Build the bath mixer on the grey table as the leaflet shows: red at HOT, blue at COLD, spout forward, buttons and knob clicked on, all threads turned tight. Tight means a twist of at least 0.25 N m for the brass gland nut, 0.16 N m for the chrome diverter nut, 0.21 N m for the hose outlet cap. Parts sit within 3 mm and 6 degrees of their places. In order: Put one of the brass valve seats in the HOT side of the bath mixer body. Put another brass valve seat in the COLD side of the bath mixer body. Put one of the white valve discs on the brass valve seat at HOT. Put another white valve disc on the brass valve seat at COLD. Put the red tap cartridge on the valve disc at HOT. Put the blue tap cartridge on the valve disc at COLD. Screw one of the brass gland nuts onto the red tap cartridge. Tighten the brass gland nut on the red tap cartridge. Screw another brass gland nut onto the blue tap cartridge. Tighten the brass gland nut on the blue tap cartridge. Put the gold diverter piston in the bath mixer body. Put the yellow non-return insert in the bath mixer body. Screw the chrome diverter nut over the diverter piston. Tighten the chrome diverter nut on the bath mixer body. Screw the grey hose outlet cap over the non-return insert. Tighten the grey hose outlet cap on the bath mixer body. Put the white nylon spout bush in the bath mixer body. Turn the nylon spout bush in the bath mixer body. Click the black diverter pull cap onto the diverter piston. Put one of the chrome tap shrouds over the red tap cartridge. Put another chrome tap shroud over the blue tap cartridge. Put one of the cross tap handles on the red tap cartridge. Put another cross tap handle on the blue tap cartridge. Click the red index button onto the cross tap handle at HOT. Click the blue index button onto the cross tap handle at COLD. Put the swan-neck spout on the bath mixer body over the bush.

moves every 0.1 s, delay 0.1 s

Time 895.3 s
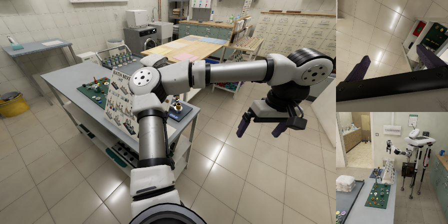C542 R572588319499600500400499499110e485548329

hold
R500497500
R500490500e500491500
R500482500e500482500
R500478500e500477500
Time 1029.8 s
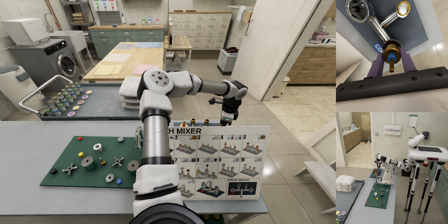C542 R568632365499600499546501589039e489550330

R500501501500558500500
R500501501500558499500
R500501501500558499500
R500501501500558499500
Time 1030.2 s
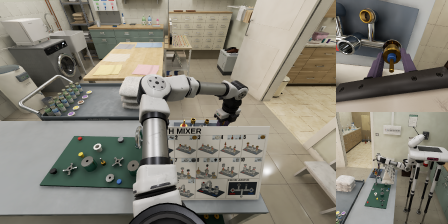C542 R568632365499600499596501527039e488554331

R500501501500558499500
R500501501500558499500
R500501501500558499500
R500501501500558499500
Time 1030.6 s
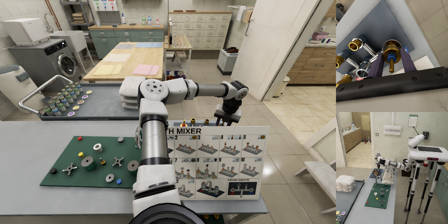C542 R568632365498600500586501449039e487559332

R500501501500558499500
R500501501500558499500
R500501501499558499500
R499501501499558499500
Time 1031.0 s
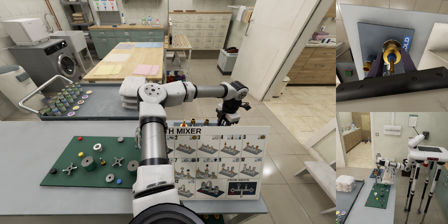C542 R568632365499600500522501402039e486562333

R499501501499555499500
R499501501500547500500
R499501501500534500500
R500501501500518500500
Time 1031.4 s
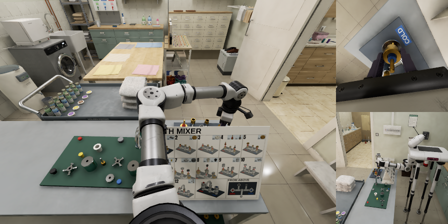C542 R568632365499600500453499412039e485565333

hold
hold
R499501501500499500510
R499501501500499500509
hold
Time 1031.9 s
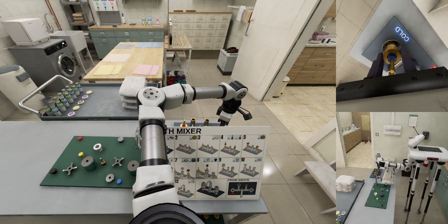C542 R568632365499600500444499417039e485566334

hold
R500500500500499500500
R501499499500488500500
R501499499500474500500
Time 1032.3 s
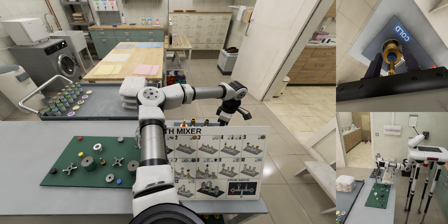C542 R568632365499600500446499416048e485566333

R500500499500459500500
R500500500500448500500
R500500500500441500500
R500500500500439500500
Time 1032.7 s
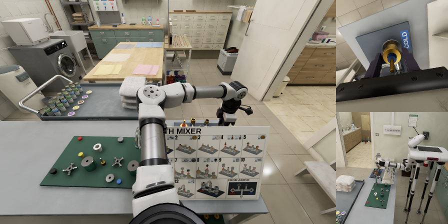C542 R568632365499600500503500400048e485564333

R500500500499439500500
R500500500499440500500
R500500500500440500500
R500500500500440501500
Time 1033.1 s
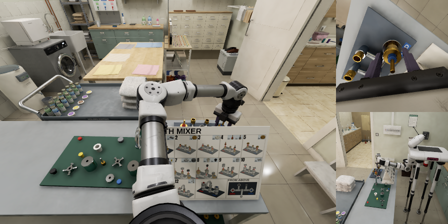C542 R568632365500600499577500437048e486561333

R500499500500439501500
R501499500500439500500
R500500500500440500500
R500500500500440500500
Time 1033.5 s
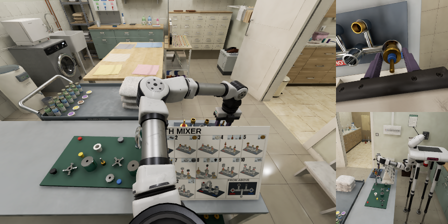C542 R568632365499600500599501516048e487556332

R500500500500440500500
R501500500500440500500
R500500500499447500500
R500500500499457500500e502494498
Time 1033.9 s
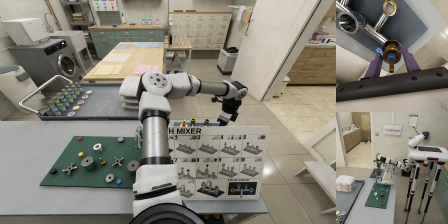C542 R568632365500600500554500584048e488551330

R499500500500474501500
R500500500500489500500
hold
R500500500500500500500
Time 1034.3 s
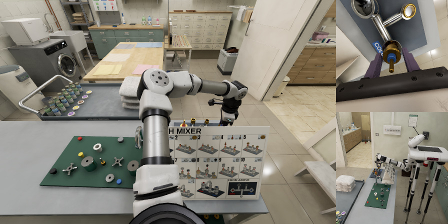C542 R568632365500600500525500597048e489549330

hold
R500500500500500500486
hold
hold
hold
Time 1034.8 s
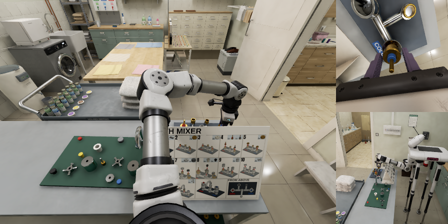C542 R568632365500600500525501597048e489549330

hold
hold
R501500500500505500492
R501500500500518500500
R501500500500534500500
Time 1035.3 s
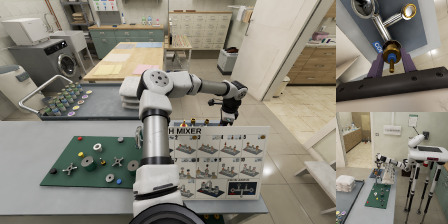C542 R568632365499600499527501596039e489550330

R501501500500548500500
R500501500500557500500
R500501500500561500500
R500501500500562500500
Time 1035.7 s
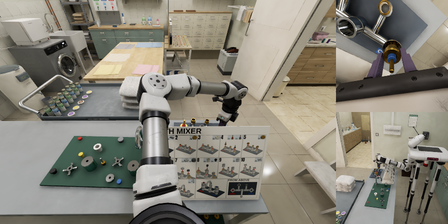C542 R568632365499600499576501564039e488553331

R500501500500561499500
R500501500500561499500
R500501500500561499500
R500501500500561499500
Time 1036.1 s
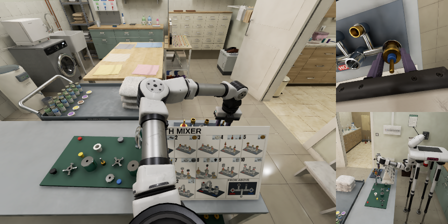C542 R568632365499600500599501484039e487558332

R500501500500561499500
R500501500500561499500
R500501500500560499500
R500501500499560500500
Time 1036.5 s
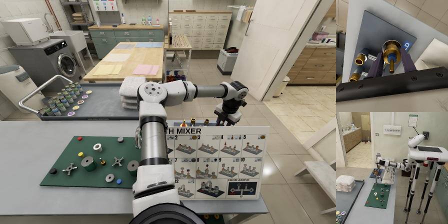C542 R568632365499600500553501415039e486562333

R500501500499561500500
R500501500499558500500
R500501500499549500500
R500501500499535500500
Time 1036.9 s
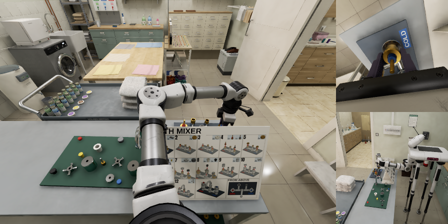C542 R568632365499600500473500404039e485565333

R500501500499518500500
hold
R500501500500501500500
hold
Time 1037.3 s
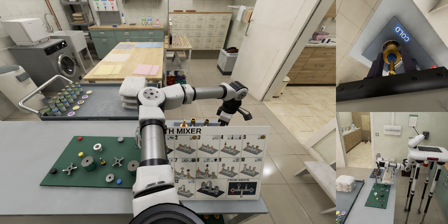C542 R568632365499600500444500417039e485566334

hold
R500500500500500500510
R500500500500500500509
hold
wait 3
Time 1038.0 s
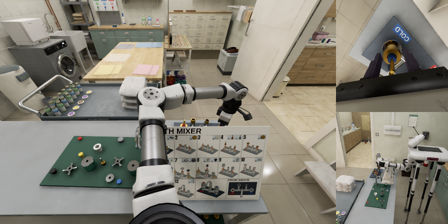C542 R568632365499600500444500417048e485566334

R500500500500499500500
R500500500500490500500
R500500500499478500500
R500499500499464500500
R500500500500454500500
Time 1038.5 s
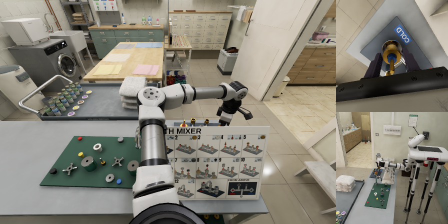C542 R568632365499600500456499410048e485566333

R500500500500448500500
R500500500500447500500
R500500501500447500500
R500500500500448501500
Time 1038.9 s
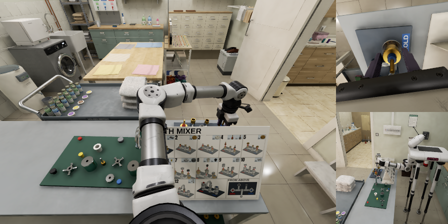C542 R568632365500600499523500403048e485563333

R500500500500454501500
R500500500500462500500
R500500500500476500500
R500500500500490500500
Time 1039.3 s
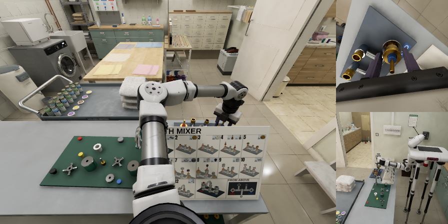C542 R568632365499600500577500436048e486561333

R500500500
hold
hold
R500500500500500500481
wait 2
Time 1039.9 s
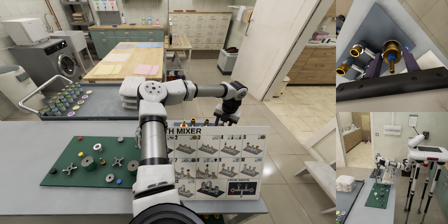C542 R568632365499600500582500443048e486560333

hold
hold
hold
R500500500500504500500
R499500500500515500500
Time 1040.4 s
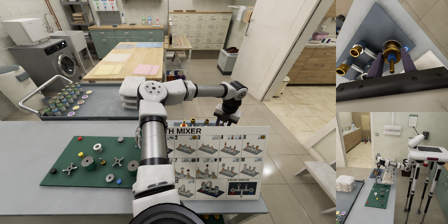C542 R568632365499600500582500443039e486560333

R499500500501528500500
R499500500501539500500
R499500500501545500500
R499500500500548500500
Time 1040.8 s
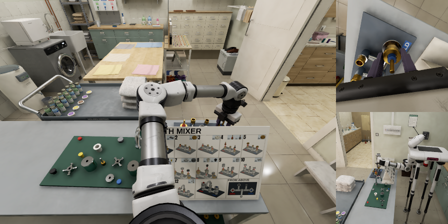C542 R568632365499600500552500415039e485561333

R499500500500548500500
R499500500500546500500
R499500500500542500500
R500501500500536500500
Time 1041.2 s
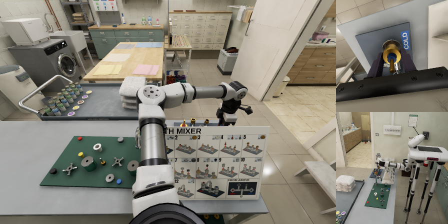C542 R568632365499600500490500400039e485564333

R500501500500529500500
R501501500500522500500
R500500499500516500500
R500500499500510500500
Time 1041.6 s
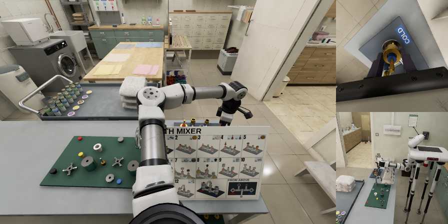C542 R568632365499600500456500410039e485566333

R500500500500506500500
R500500499500504500500
R500500500500504500500
hold
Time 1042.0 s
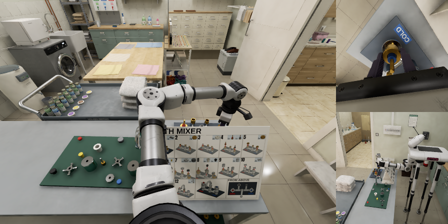C542 R568632365499600500449500414039e485566333

hold
R500500499500501500513
hold
hold
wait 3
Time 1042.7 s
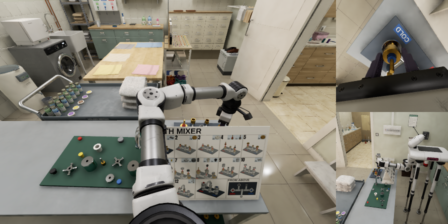C542 R568632365499600500448500415051e485566333

R500500501
hold
hold
hold
R500492500
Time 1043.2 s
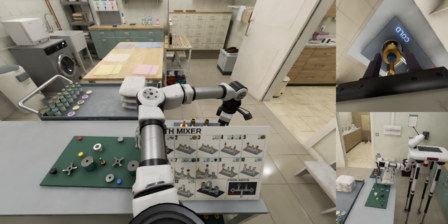C542 R568632365499600500448500415052e485566333

R497483499
R487469498
R475460496
R459461494500498500500
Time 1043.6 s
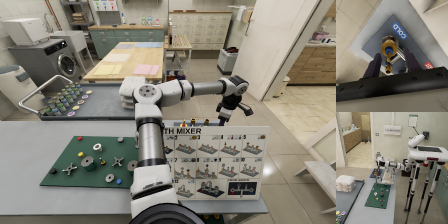C542 R565624364499600500448500415052e482563332

R447469492500497500500
R438480492500495500500
R436486491500493500500
R435490490499491500500
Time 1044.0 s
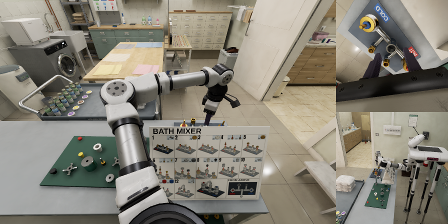C542 R543612361500600501452501412052e464555325

R434492489499491501500
R434493488499491501500
R435493487499490501500
R435493485499490500500
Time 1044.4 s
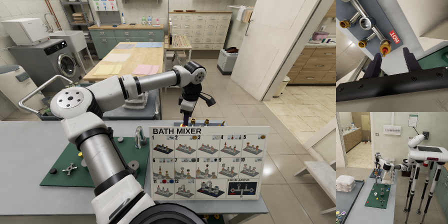C542 R517609356500600500464500407052e443553311

R435493484500491500500
R435493483500491500500
R436492482499491501500
R437493481499490501500
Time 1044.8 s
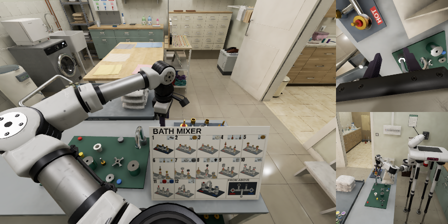C542 R491606349500600500476500403052e426553292

R438493480500490500500
R437493478500491500500
R437492477499491501500
R438493476499491501500
